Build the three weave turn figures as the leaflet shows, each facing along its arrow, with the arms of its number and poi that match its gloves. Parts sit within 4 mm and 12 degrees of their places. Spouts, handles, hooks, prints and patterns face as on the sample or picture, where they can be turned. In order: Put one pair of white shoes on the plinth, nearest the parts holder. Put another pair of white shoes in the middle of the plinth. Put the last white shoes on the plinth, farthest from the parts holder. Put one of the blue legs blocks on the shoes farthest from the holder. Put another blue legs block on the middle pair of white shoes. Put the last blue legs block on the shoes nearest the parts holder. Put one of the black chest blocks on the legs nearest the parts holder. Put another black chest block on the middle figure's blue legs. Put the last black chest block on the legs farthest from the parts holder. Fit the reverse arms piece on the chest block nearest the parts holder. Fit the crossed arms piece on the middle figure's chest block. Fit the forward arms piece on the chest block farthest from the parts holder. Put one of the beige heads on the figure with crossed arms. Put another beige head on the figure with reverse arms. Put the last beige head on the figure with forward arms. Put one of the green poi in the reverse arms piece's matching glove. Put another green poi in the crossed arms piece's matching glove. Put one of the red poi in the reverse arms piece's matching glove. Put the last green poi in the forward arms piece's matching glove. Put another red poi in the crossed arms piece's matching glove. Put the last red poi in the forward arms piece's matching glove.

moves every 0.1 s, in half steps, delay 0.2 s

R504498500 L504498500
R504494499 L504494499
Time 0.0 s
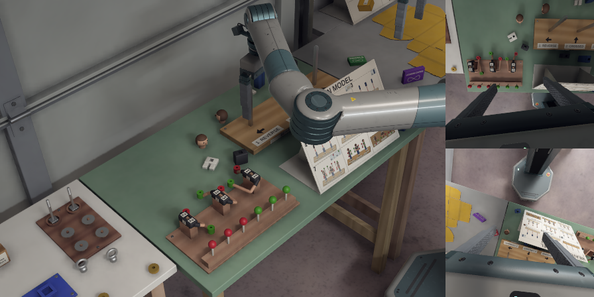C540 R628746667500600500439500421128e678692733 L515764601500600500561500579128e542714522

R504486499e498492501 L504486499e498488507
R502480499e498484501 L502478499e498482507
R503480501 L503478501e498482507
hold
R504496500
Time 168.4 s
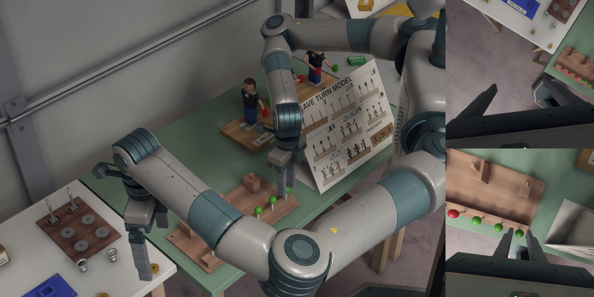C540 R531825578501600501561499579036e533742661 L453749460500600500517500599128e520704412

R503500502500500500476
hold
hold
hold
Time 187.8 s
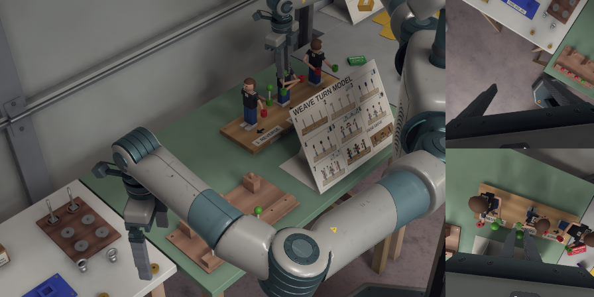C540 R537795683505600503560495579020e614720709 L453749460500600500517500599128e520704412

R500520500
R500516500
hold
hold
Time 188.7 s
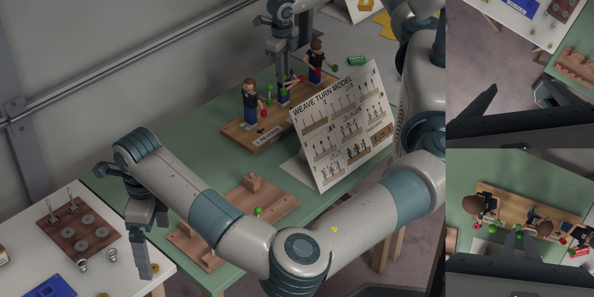C540 R537799683505600503561495579020e613720709 L454749460500600500517500599128e520704412

hold
hold
hold
hold
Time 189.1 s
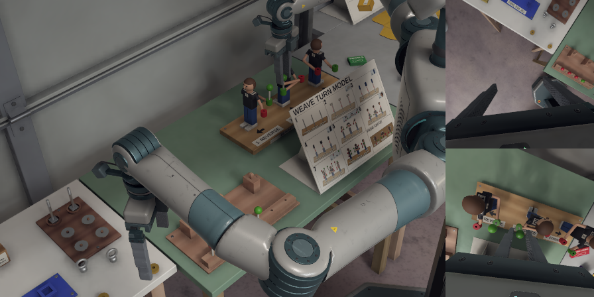C540 R537799683505600503561495579033e613720709 L454749460500600500517500599128e520704412

hold
hold
R503488500
R504476498
R502456497
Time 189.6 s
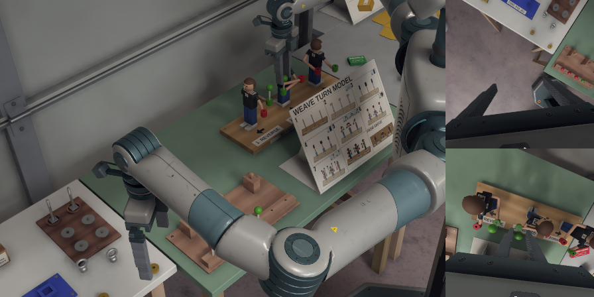C540 R537799683505600503561495579033e613720709 L454749460500600500517500599128e520704412

R502442494
R498444483
R493458467
R484478433
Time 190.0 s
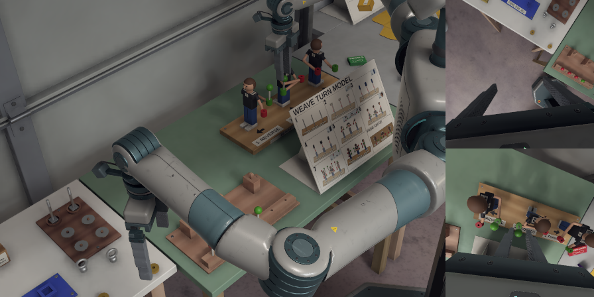C540 R537793682505600503560495579033e614718709 L454749460500600500517500599128e520704412

R473490399499500502500
R463496363e398498487
R458498341499500502503e374498479
R455498326499500502500e353500467
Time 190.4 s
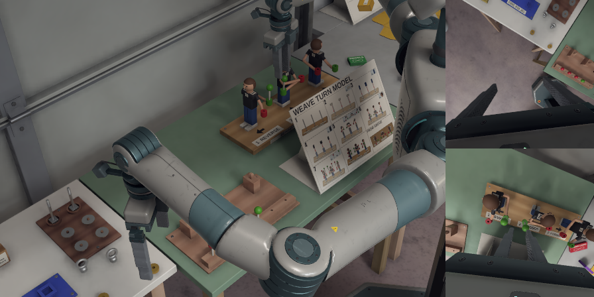C540 R534789675505600503561495579033e609718708 L454749460500600500517500599128e520704412

R453498319e340498457
R452498316498500503500
R452500316
R454508317
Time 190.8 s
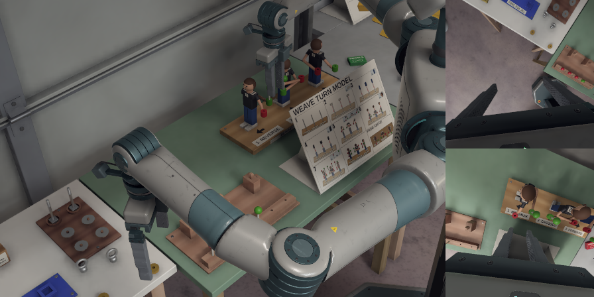C540 R526789646504600502561496579036e581718702 L454749460500600500517500599128e520704412

R454518317
R454532317498500503500e339526387
R452542316e346528375
R454550317
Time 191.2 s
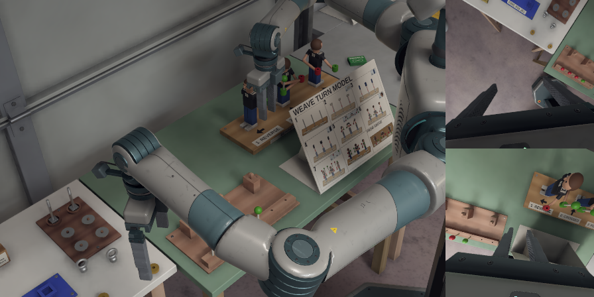C540 R518791617503600502561497579036e555720687 L454749460500600500517500599128e520704412

R452552316498500503500
R454554317
R453556319498500503500
R454556323e412546341
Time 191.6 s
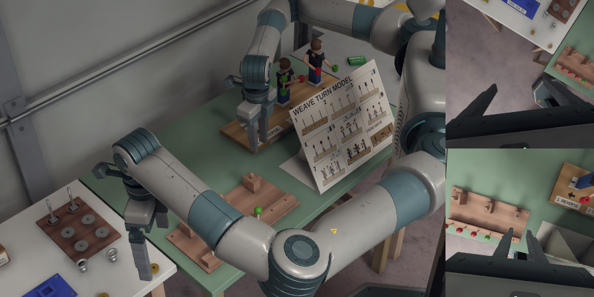C540 R511798592502600502561497579036e538724671 L453750460500600500517500599128e520704412

R457556333496500505500e428542343
R462554355
R470554384
R479546424
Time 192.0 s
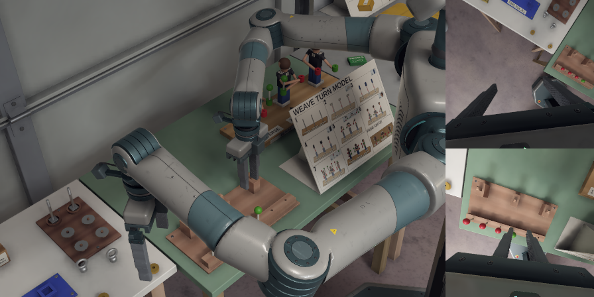C540 R504807564502600501561498579036e522731646 L453749460500600500517500599128e520704412

R486536456
R495524481
hold
R501506498
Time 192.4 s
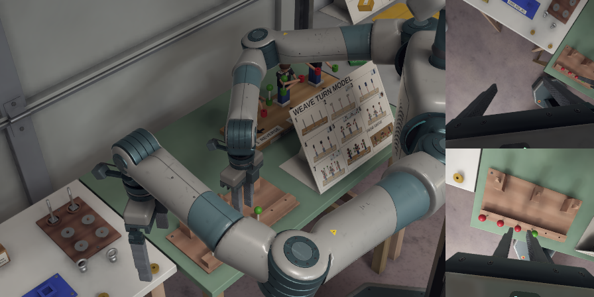C540 R499815548501600500561499579036e517737630 L453750460500600500517500599128e520704412

hold
hold
hold
hold
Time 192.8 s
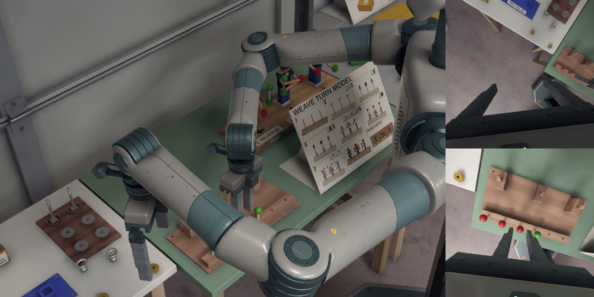C540 R499816547500600500561500579036e518738630 L454749460500600500517500599128e520704412

hold
R502498504
R502498507
hold
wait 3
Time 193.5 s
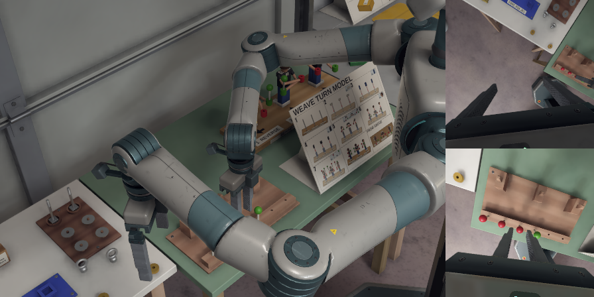C540 R499817548500600500561500579036e518738630 L453750460500600500517500599128e520704412

R504512501
R504528501
R504542501
R503544500
R502538501
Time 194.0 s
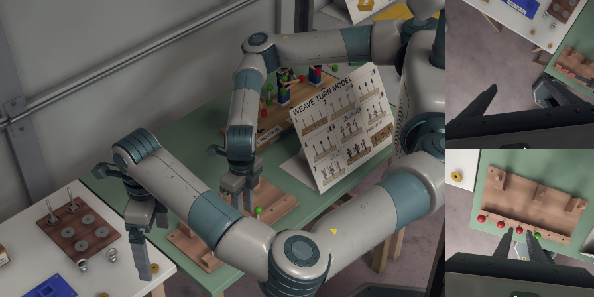C540 R499820548500600500561500579036e518740630 L454750460500600500517500599128e520704412

R503530502
hold
hold
R502500501
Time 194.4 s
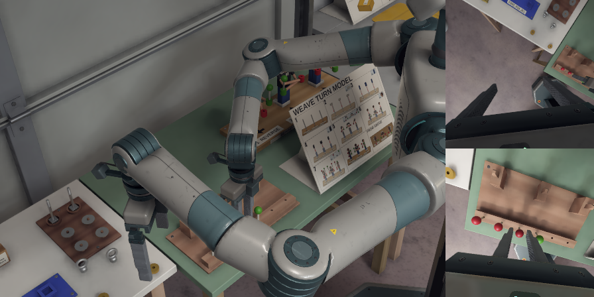C540 R499825548500600500561500579036e519743630 L453750460500600500517500599128e520704412

R502498501500500500476
hold
hold
hold
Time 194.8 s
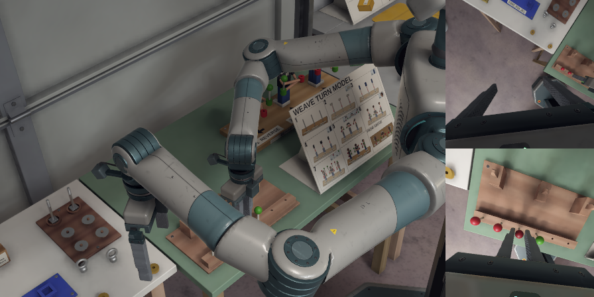C540 R499826548500600500561500579021e519744630 L454749460500600500517500599128e520704412

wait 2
R502496501
R503490500
R503476500
R503460502
R503436502
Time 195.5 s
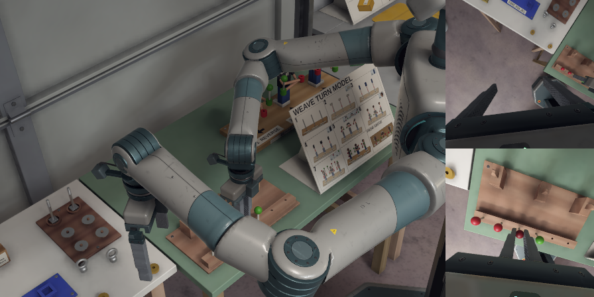C540 R499825548500600500561500579020e519743629 L453750460500600500517500599128e520704412

R503418505
R506402518
R508394535
R515392568e512430566
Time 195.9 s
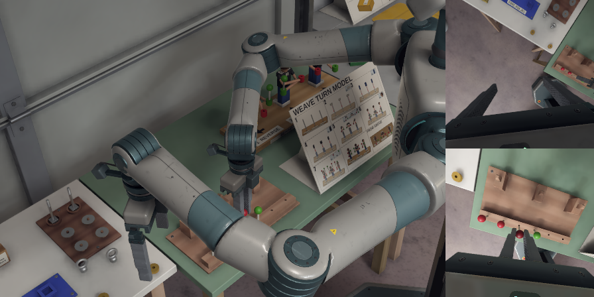C540 R499814548500600500561500579020e518737631 L453750460500600500517500599128e520704412

R521392601e528428599
R528396635e547432627
R534406660500500497500e568440649
R537426675e584452654
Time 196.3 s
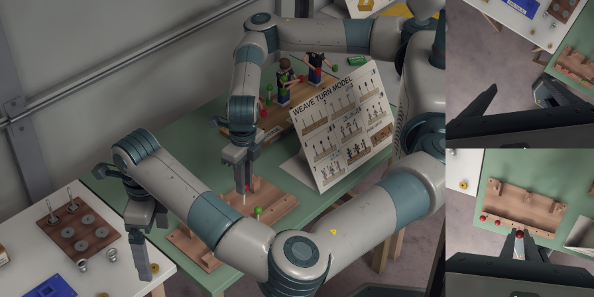C540 R502797561499600500561501579020e521726645 L453749460500600500517500599128e520704412

R537446681
R536468682500500497500
R536486682
R536496682500500497500
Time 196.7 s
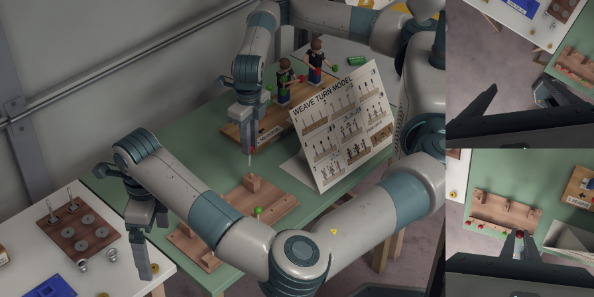C540 R506788585500600499561501579020e531720663 L454750460500600500517500599128e520704412

R538504684e637498617
R538506684
R539506682501500498500
R538506676
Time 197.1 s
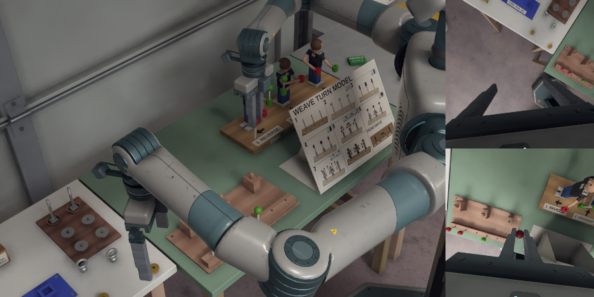C540 R511787613501600498561501579020e552720685 L454749460500600500517500599128e520705412

R535506668501500498500
R529506646
R523506618501502498500
R518504581
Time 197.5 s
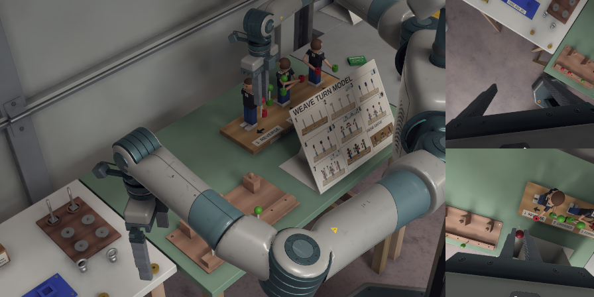C540 R517788644502600498561500579020e579720701 L454749460500600500517500599128e520704412

R511502547501500498500
hold
R504500508
hold
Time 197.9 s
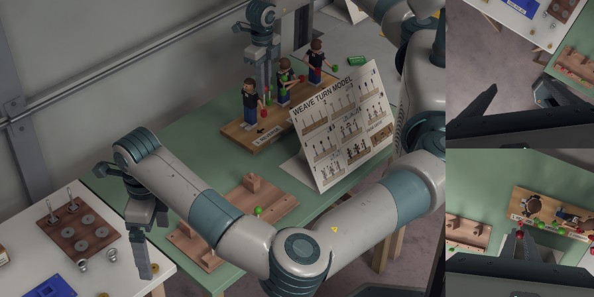C540 R519789654503600498561500579020e587720704 L454749460500600500517500599128e520704412

hold
hold
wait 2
R501498498
R501498496
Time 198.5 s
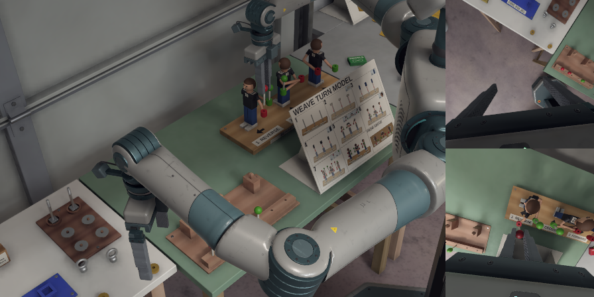C540 R519789654503600499561499579020e587720704 L454749460500600500517500599128e520704412

hold
hold
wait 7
R502508501503500500500
R502518501506500499500e485500496
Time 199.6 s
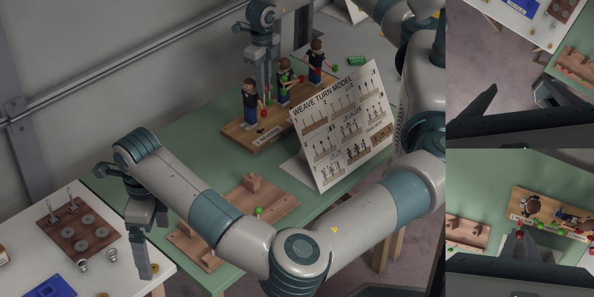C540 R519789654503600499561499579020e587720704 L454749460500600500517500599128e520704412

R502528501
R500528500
R500522500
R501518498
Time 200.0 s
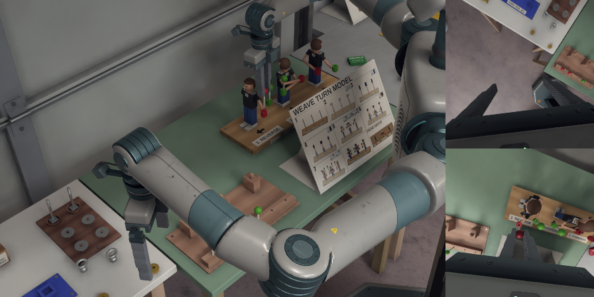C540 R519793654504600501561497579020e586721703 L453749460500600500517500599128e520705412

R503516500
R503516500
R503520500
R503522500
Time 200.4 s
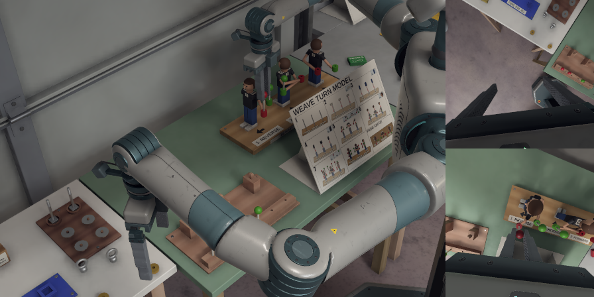C540 R519796654503600501561497579020e585722703 L454749460500600500517500599128e520705412

R503518500
R503512500
R503506500
hold
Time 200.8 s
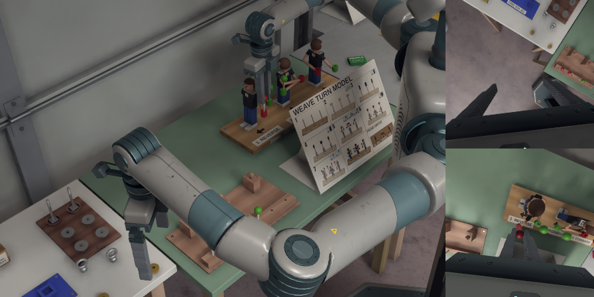C540 R519799654504600501561497579020e585723703 L454749460500600500517500599128e520705412

hold
hold
R501498498501500498513
hold
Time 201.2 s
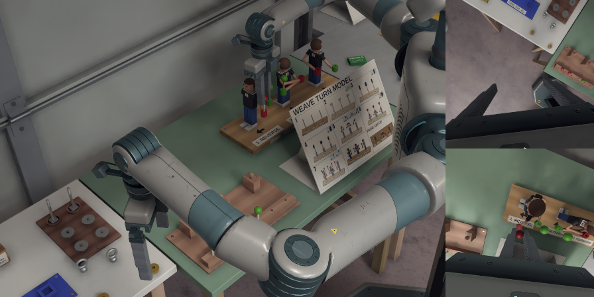C540 R519800654503600501561497579020e585723703 L454749460500600500517500599128e520705412

hold
hold
hold
hold
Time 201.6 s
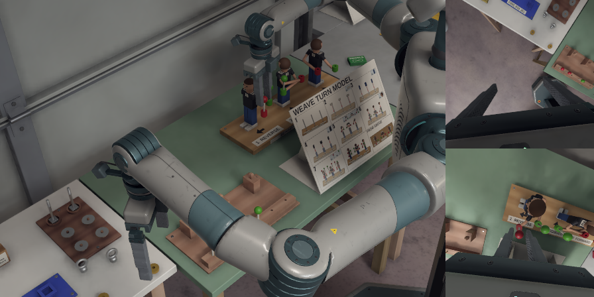C540 R519800654504600501561496579033e585723703 L454749460500600500517500599128e520705412

hold
R502490501
R503478500
R503456500
R502442497
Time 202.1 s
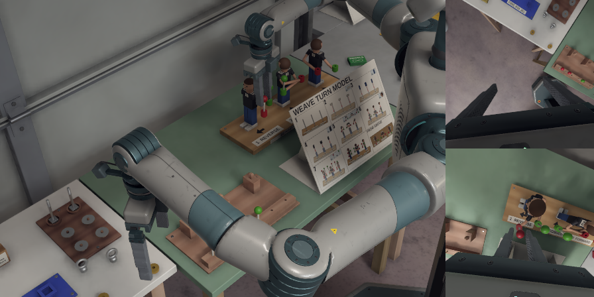C540 R519799654504600502561496579033e585723703 L454749460500600500517500599128e520705412

R501446483
R497462465
R495478429499500502500
R491490396499500502503
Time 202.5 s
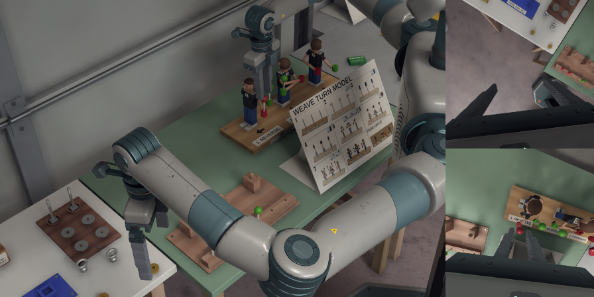C540 R519791653504600501561496579033e584720703 L454749460500600500517500599128e520705412

R490496359e395498455
R487498334500500503500
R485502319
R486506312
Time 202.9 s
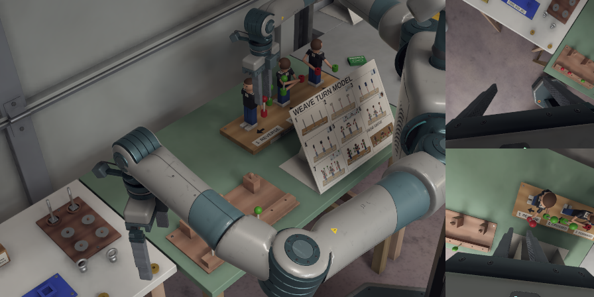C540 R517790640503600501561497579036e575720699 L454749460500600500517500599128e520705412

R484520311498500503500
R486534309e356524375
R486550309
R487564311
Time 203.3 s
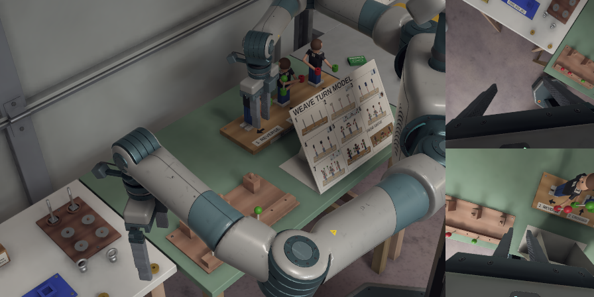C540 R514792608502600502561497579036e547722681 L453749460500600500517500599128e520705412

R486572315498500503500
R487578324
R488576348
R492574379498500503500
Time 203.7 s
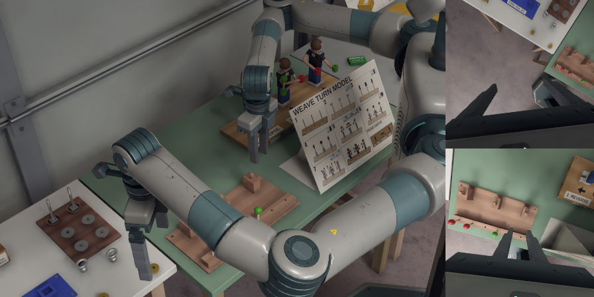C540 R512800582502600501561498579036e532728663 L453750460500600500517500599128e520705412

R495564419
R496552453
R499534479e496522479
R501520493e499510492
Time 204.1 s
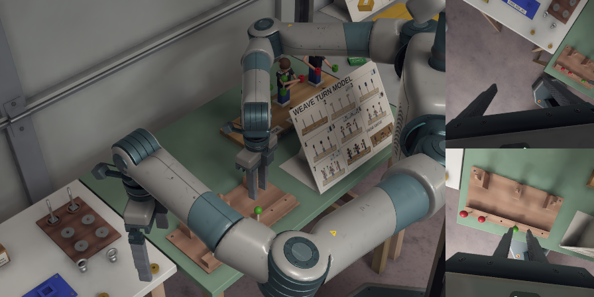C540 R510812560501600501561499579036e522737644 L453750460500600500517500599128e520705412

hold
hold
hold
R502498501
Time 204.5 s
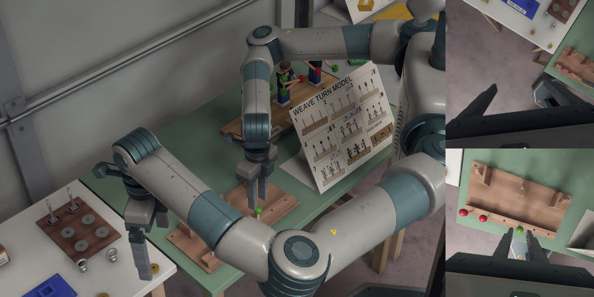C540 R510816558500600500561500579036e522740641 L454749460500600500517500599128e520705412

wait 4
R502498504
hold
hold
hold
R504514501
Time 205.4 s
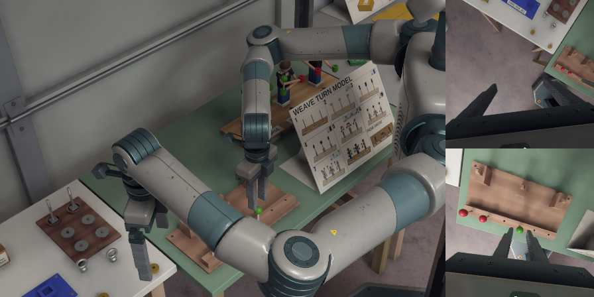C540 R510817558500600500561500579036e522740641 L453749460500600500517500599128e520705412

R506528502
R506542502
R504544501
R503540502499500502500
R503530502
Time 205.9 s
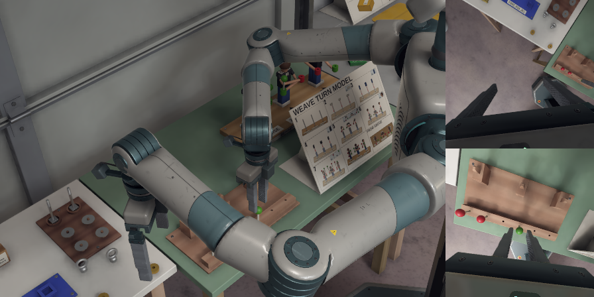C540 R510821558500600500561500579036e522743641 L453750460500600500517500599128e520705412

hold
hold
R503502500
R503500500500500500476
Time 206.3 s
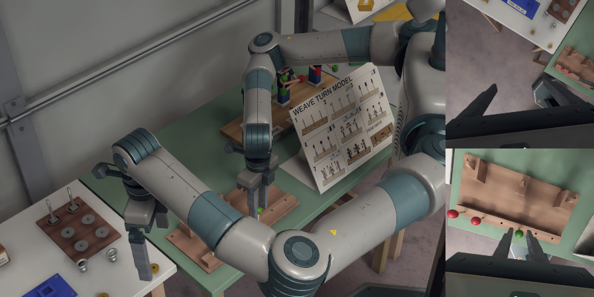C540 R510826558500600500561500579036e523746641 L453749460500600500517500599128e520705412

hold
hold
R502498501
hold
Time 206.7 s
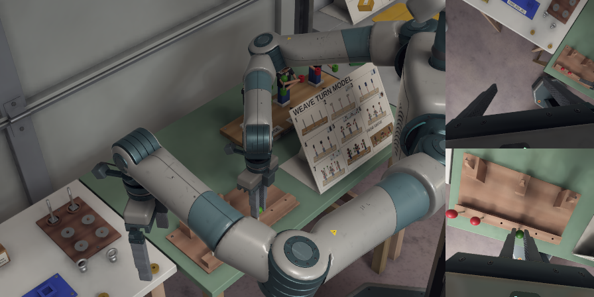C540 R510826558500600500561500579021e523746641 L453749460500600500517500599128e520705412

hold
R502494501
R502486501499500502490
R502466501
R503440502
R502406507e491442511
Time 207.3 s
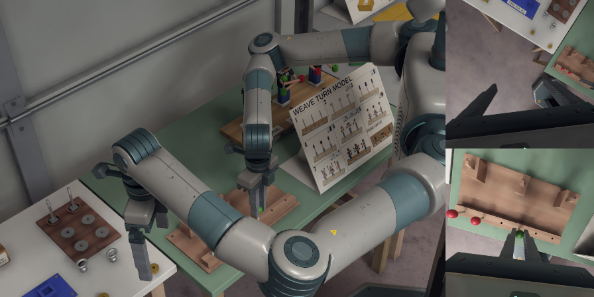C540 R510825558500600500561500579020e523746641 L453750460500600500517500599128e520705412

R502378517e492422519
R506360541e502406542
R508354573500500497500
R511366614
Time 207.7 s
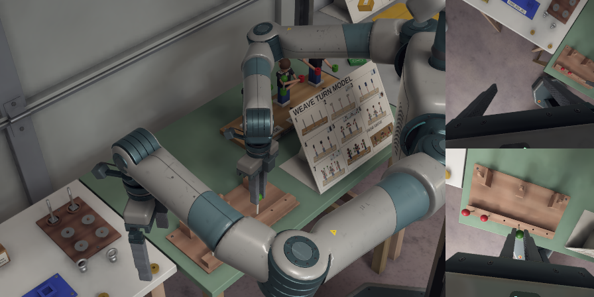C540 R510811559499600499561501579020e522738643 L453750460500600500517500599128e520705412

R514388649
R518422673
R521452688
R526474692e634484650
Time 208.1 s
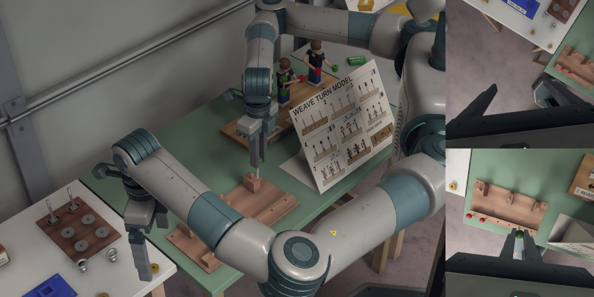C540 R511791576499600499561501579020e527724657 L453750460500600500517500599128e520705412

R532488691500500497500e644490637
R538496689e654490628
R544500686
R551500684
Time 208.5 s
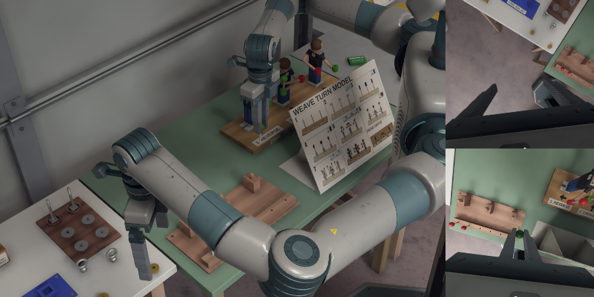C540 R515786606500600498561501579020e547721681 L454749460500600500517500599128e520705412

R559498680501502498500
R567498676
R576500671e673496559
R586500665501500498500e675492547
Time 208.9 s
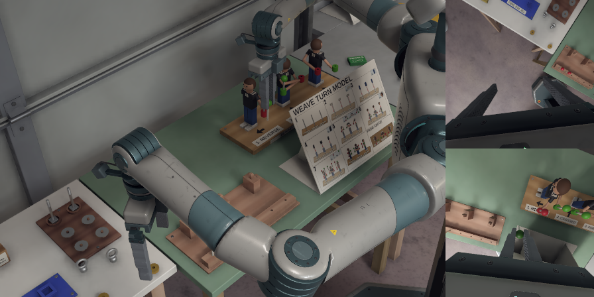C540 R523787638501600498561501579020e581720702 L454749460500600500517500599128e520705412

R594500662
R602500658
R610500654501500498500
R618498650
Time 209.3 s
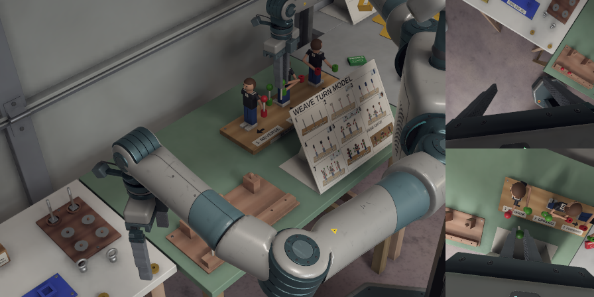C540 R537787664502600498561501579020e609719708 L454749460500600500517500599128e520705412

R625498648
R631498643501500498500
R637500640500500497500e653494471
R637498632e641498464
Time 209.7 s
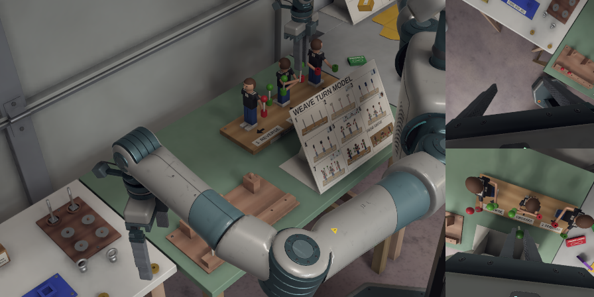C540 R553787684502600498561501579020e631719708 L454749460500600500517500599128e520705412

R635498626
R619500608
R598502586
R566508558
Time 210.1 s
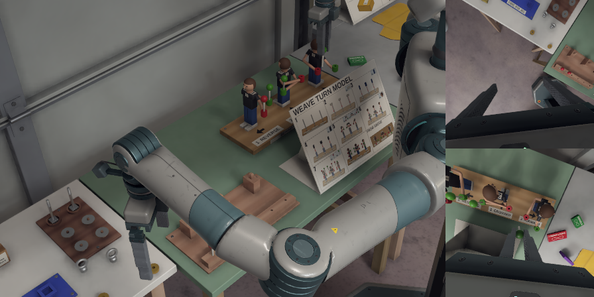C540 R574787705503600497561501579020e655718703 L454749460500600500517500599128e520705412

R539512534
R520514516
R509512505
R504506501
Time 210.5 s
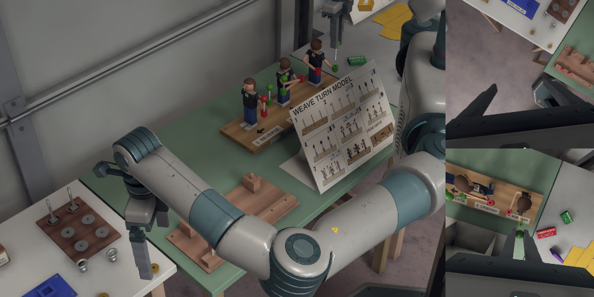C540 R584788715503600497561501579020e665717698 L454749460500600500517500599128e520705412

hold
hold
hold
hold
hold
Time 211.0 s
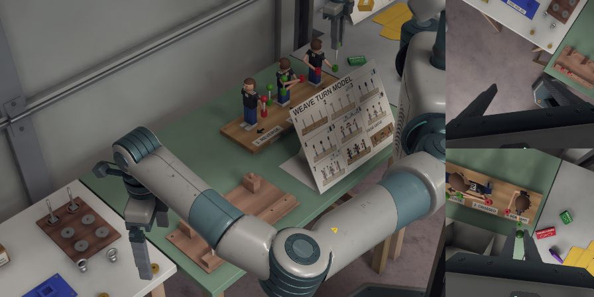C540 R585790716503600497561500579020e666717698 L454749461500600500517500599128e520705412

R501498496
hold
R502498494
hold
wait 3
